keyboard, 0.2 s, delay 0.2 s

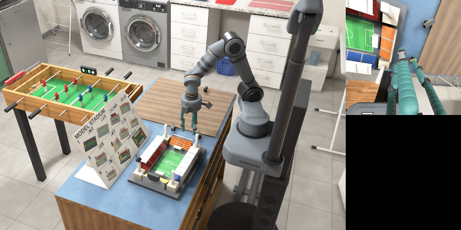R 95 1076 1326, 0 100 0, -53 0 85, 54. Base. Camera 1173, 0 60 80, 100 -1 0

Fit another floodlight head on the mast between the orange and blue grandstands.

> d9 f11 w10
